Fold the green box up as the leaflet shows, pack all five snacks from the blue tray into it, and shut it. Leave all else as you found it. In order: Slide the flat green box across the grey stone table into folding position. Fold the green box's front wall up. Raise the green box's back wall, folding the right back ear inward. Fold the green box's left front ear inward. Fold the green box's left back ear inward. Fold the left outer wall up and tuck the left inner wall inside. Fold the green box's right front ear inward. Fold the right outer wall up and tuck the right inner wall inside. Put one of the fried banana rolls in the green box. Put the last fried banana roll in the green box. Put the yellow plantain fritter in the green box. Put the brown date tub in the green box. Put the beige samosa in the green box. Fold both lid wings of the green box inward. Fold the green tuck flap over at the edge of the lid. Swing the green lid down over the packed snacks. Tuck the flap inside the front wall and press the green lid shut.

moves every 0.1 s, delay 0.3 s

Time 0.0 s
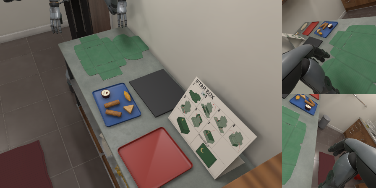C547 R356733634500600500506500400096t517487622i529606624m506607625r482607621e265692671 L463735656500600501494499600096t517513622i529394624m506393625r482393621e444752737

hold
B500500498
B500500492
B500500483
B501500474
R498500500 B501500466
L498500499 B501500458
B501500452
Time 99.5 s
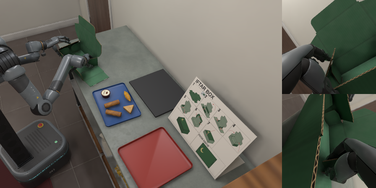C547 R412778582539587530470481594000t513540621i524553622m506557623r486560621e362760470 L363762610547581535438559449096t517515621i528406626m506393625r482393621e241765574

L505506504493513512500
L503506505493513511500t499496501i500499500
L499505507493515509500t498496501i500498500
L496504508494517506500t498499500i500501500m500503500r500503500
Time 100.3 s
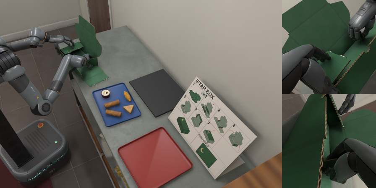C547 R412778582539587530471481594000t513540621i524553622m506557623r486560621e362760470 L364765611532594506408533479096t518511622i528401626m506394625r482395621e240754603

L501504506499513503500t500478505i499511502m500508501
L502505506499513503500t501462504i499520502m500514501
L502505506499513503500t500470502i499516501
L502505507500512503500t500488500i500509500m500509500r501507500
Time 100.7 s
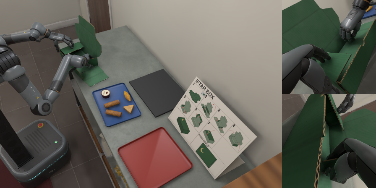C547 R412778582539587530471481594000t513540621i524553622m506557623r486559621e362760470 L362765614529596497404529499092t517508623i528402625m506397624r483400621e239745614

L502505507500512503500t500489498i499510499m500509500r501509500
L503505507500512503500t501486496i499512498m500510499r501508500
L504505506501513504500t502482493i499518496m500519498r501507500
L505506506501512504500t499517498i500499499m500513500r501512500
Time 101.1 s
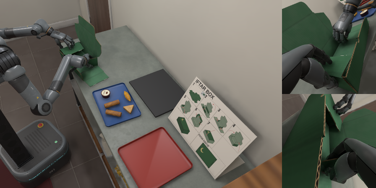C547 R412778582539587530471481594000t513540621i524553623m506557623r486559621e362760470 L363766615525596492405526518049t517478627i527417626m506406625r483405621e241738621

L506506506501512503500t499529498i501488499m500505500r501509500
L506506506502512503500t499532499i502483500m500500501r500504500
L506507506502512503500t500513500i501492500m500497501
L506507506501512503500t500500501m500497501
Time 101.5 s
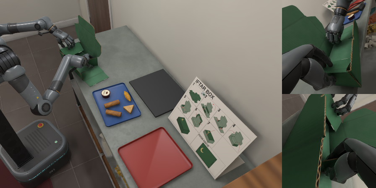C547 R412778582539587530471481594000t514540621i524553623m506557623r486559621e362760470 L365766617521597489410523537037t517476623i526425624m506419624r484415621e247733626

L506506505501512503500m500498500
L507505505502512503500r500501500
L507505505502513503500m500499499r500500501
L507505505502513503500t500498500i500504500m500500499r500501500
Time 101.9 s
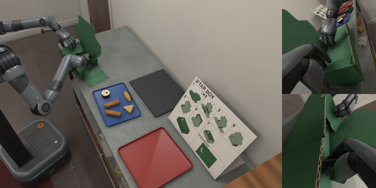C547 R412778582539587530471481594000t514540621i524553622m506557623r486559621e362760470 L367767619517598488419520554064t517495623i527413624m506415625r484416621e254731628

L507506506502512502500t500493500i499506500
L506507508502511502500t500495500m500500501r500500499
L504509511501507502500t500496500i500500501m500500501r500499500
L503511513501503502500t500496500
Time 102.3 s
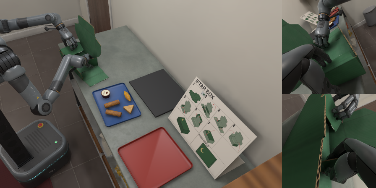C547 R412778582539587530471481594000t514540621i524553622m506557623r486559621e362760470 L369768621512599489431516570061t517492624i527416624m506413624r484416621e264729628

L502509510501501501500
Lt500501500i500499500
Lt500496500i500503500m500502500r500501500
hold
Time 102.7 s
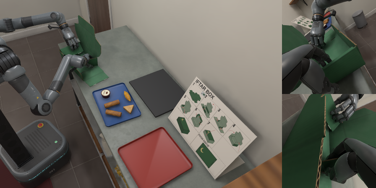C547 R412778582539587530471481594000t514540621i524553622m506557623r486559621e362760470 L370770624509599489437515577057t517487624i527414625m506413625r484415621e268728628

hold
Lt500496499i500504499m500503499
Li500505499m500504499
Lt500497500i500505500
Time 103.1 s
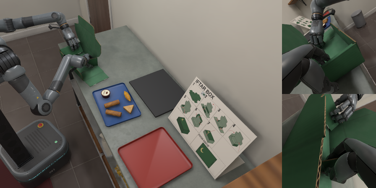C547 R412778582539587530471481594000t514540621i524553622m506557623r486559621e362760470 L370771624509599489438514577053t517483624i527413625m506413625r484415621e269728628

Lt500498500i500505500m500504500r500501500
Lt500498500m500504500
Li500505500m500504500r500501500
hold
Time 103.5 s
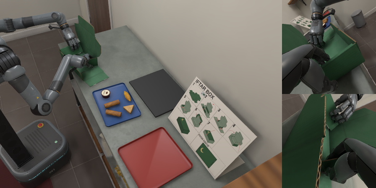C547 R412778582539587530471481594000t514540621i524553622m506557623r486559621e362760470 L370771624509599489438514577048t517479623i527415625m506414624r484415621e269728628

Lr500501500
hold
R498514498t503508497i500497499r500498499 L501502503501499501500r500501500
R498514497t501502500i500499500m500499500r500499500 L502506501504499504500
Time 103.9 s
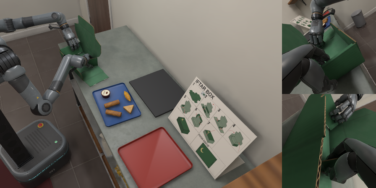C547 R412778582539587530471481594000t514540621i524553622m506557623r486559621e362760470 L370771624509599489438514577045t517478623i527416625m506416624r484416621e269728628

R499515496t500499500i500501500m500501500r500501500 L504510499507499506500r500501500
R499515495t500499500i500501500m500502500r500501500 L505513498507499506500t500497500i500505500m500504500r500501500
R499515494t500498500i500502500m500503500r500502500 L504512498506500505500t500496500i500505500m500504500r500501500
R499515495t500498500i500502500m500503500r500502500 L502511500t500495499i500506500m500504500r500501500
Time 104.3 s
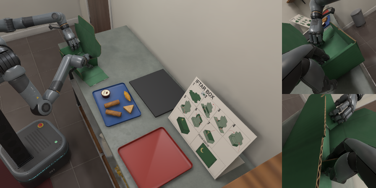C547 R412778582539587530470481594000t513539622i524553623m506557623r486560622e362760469 L371772624506600493437509577044t517478623i527418625m506417624r484417621e270727628

Rm500501500 L501509501502500500500t500494499i500506500m500505500r500501500
L499505501503500496500t501494498i499507499m500505499r500502500
Rt501500499 L498502501504500492500t501494498i499507499m500505499
Ri500498500 L498501501505500490500t500494499i499508499m500505499r500502500
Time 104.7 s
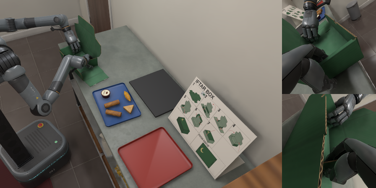C547 R412778581539587531471480594007t513536622i525558623m506560623r486563622e361759468 L372776624500600500437500578036t517473623i526421625m506420624r484418621e272727628

L498501501505500489500t500495499r500502500
Rt501500500i500497500 L498501502505501490500t500495499i499508499m500505499r500502500
L498500502505501490500t501495499i499509499m500505500r500502500
Ri500496500 L498500502505500490500t500495499i499510499m500505500r500502500e481503500
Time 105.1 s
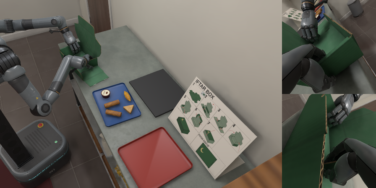C547 R412778581539587531471480594007t513535621i525558623m506560623r486563622e361759468 L372777623512599506437503578026t518466621i526424624m506424624r484420621e265730628

L498500502505500490500t500494498i499511498m500506499r500503500
Rt500501500i500496499 L499500502504501491500t501492498i499512498m500507499
L499500503504501492500t501492497m500507498r500503500
Rt500502500 L499499503504500492500t501490497i499513498r500503500
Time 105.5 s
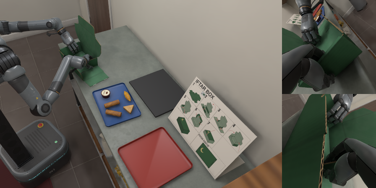C547 R412778581539587531471480593008t514535621i525558623m506560623r486563622e361760468 L371776623527595513439507579021t518463620i526425625m506426625r485422621e258732627

L499499502504500492500t501489496i499514497m500507498r500503500
L499498502503501493500t501488496i499514497m500507498r500503499
Ri500496499 L499498502503501493500t502487495i499515497m500508498r500503499
L500498502504501493500t502486495i499515497r500503500
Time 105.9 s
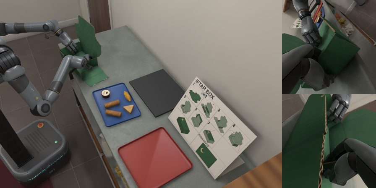C547 R412778581539587531471480593007t514536622i524557623m506560623r486563622e361760468 L371776623538591518440510580018t518462620i526427625m506428624r485426621e252734626

L500498502504501493500t502485494i499515496m500508498r500502500
Lt502484493i499515496r500502500
Lt502483493i499516496m500508498r500503500
Ri500496499 Lt502483492
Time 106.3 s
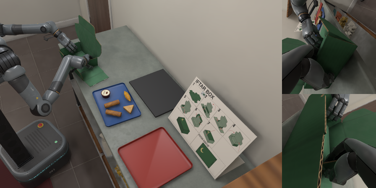C547 R412778581539587531471480593006t514536622i524557623m506560623r486563622e361760468 L371776623547586522443511581014t518460621i526430624m506430624r485430620e248736624

Lt502482492i499515496m500508498r500503500
Lt503480491i499515496m500508498r500503500
Lr500503499
Lt503479490i499514496m500508498r500504499
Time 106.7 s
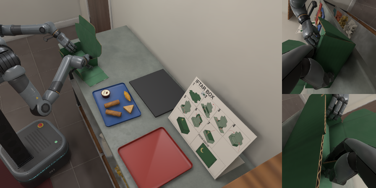C547 R412778581539587531471480593006t514536622i524557623m506560623r486563622e361760468 L371776624549584522443512581008t518458620i525434624m506433624r486432620e248736624

Lt503478489i499514495m500508497
L502500500500500499500t503480490i499514496r500503500
Rt499500500 L501501500501500497500t502484493i499511497m500506498r500502500
L500502501503501494500t502487494i499509497m500505498
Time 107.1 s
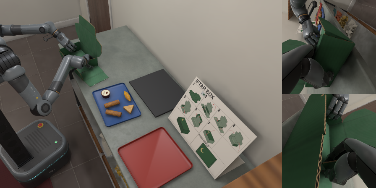C547 R412778581539587531471480594006t514536622i524557623m506560623r486563622e361760468 L371775624549584522443512581004t518456620i525437624m506436624r486434620e248736624

L500502501503501493500t501489496i500507498
L500503501503501494500t501490496m500504498
L500504501503501495500t501490496i500506498
L500506501502500496500t500491497i500505499m500503499
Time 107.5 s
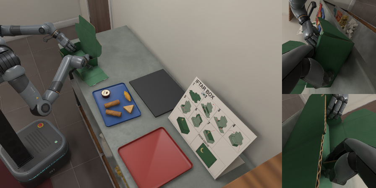C547 R412778581539587531471480594006t513536622i524557623m506560623r486563622e361760468 L371776624554580524445513582004t518457620i525436624m506435624r486434621e245737623

Rt501500500 L500509501
L500511501501501498500t500492497
Li500504499
Lr500501500
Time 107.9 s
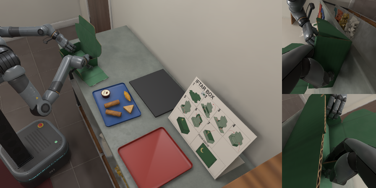C547 R412778581539587531471480594006t513536622i524557623m506560623r486563622e361759468 L371776624559577526446514583005t518457621i525436624m506435624r486434621e244738622

Ri500495499
hold
Lr500502499
Ri500495498
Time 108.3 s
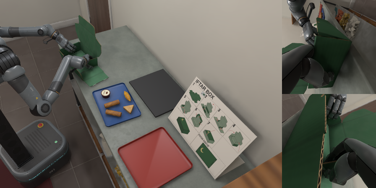C547 R412778581539587531471480594007t514536622i524557623m506560623r486563622e361760468 L371776624559577526446514583005t518457621i525436624m506435624r486434621e244738622

L500510501502501499500t501488494i500506498m500504498
L500507502500500502500t502478489i499513496m500507497r500503499
L501503502498500505500t503475487i499515495m500509497r500504499
Rt500501499i500494498 L501499502497499507500
L501497502496499507500t504476487i499516495m500510497
L502497501i499517494m500511496
L501498501t504475486
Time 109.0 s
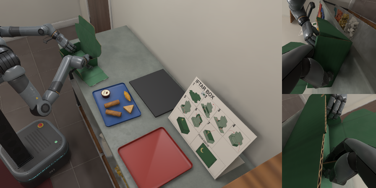C547 R412778581539587531471480594007t514535622i524557623m506560623r486563622e361760468 L371776624554581524444512582003t517456620i525436624m506435624r486434621e246736623

hold
Ri500495499
Rt500501500
hold
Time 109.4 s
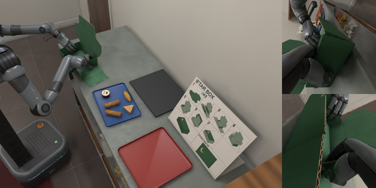C547 R412778581539587531471480593006t514536621i524557622m506560623r486563622e361760468 L371775624550584522444512582003t517456621i525437625m506436624r486434621e247736624

Rt500502500
hold
Lt503478489i499515495m500510497
L500502501501500497500t503482491i499512496m500508497r500503499
L500503501503500494500t502485493i500510497
L499503501503501493500t502487494i500509497m500507498r500502500
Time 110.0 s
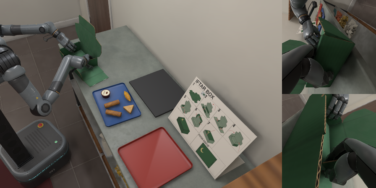C547 R412778581539587531471480593005t514537621i524557623m506560623r486563622e361760468 L371775624550583522444512582003t517456621i525436625m506436624r486434621e247736624

L500504501503501494500t501488495i500508497m500506498
L500506501502500496500t501489496i500507498
Ri500495499 L500509501502500498500t501490496
Rt501500500 L500511501i500506499m500505498
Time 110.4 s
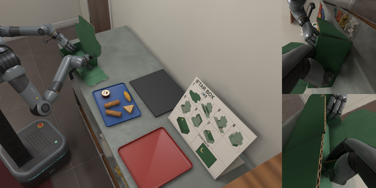C547 R412778581539587531471480593005t514537621i524557623m506560623r486563622e361760468 L371776624558577525446514583004t518457621i525436624m506436625r486434621e244737622

L500513501501501498500t501490496i500506499
hold
Lt501492497i499508497r500503499
hold
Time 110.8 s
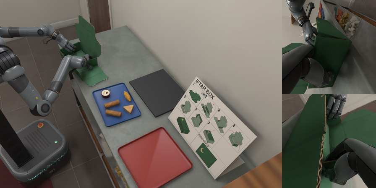C547 R412778581539587531471480593005t514537621i524557623m506560623r486563622e361759468 L371776624559576526446514583004t517457621i525436625m506436625r486434621e244738622

hold
Rt499500500 L500513502
L500512502502500500500t501495498i500505499m500503499r500501500
L500510502501499504500t500499500i500501500m500501500
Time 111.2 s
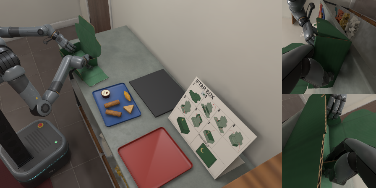C547 R412778581539587531471480593006t514537621i524557623m506560623r486563622e361760468 L371776624559576525446514583005t517457621i525437624m506436624r486435621e244738622

L501507502500498507500t500501500i500499500m500499500r500499500
L502503502499497508500t500502500i500499500m500499500r500498500
R499514497t501496500i500499499m500504500r500504499 L502499501499497509500t500502500i500499500m500498500r500498500
R499511495t502486502i501509501m500511501r499509499 L502493500498497510500t500503500i500498500m500498500r500497500
